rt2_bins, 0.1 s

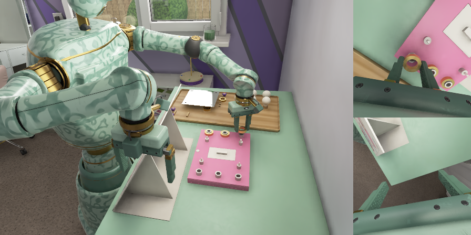R 509 -369 282, 0 1 -100, 100 3 0, 110. L 634 163 71, 1 -2 -100, -83 -56 0, 36. Base. Camera 767 -731 700, -36 76 -54, 92 39 -7

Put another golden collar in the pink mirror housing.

0 128 128 128 128 128 128 0 128 128 125 134 132 128 196 128 128 128
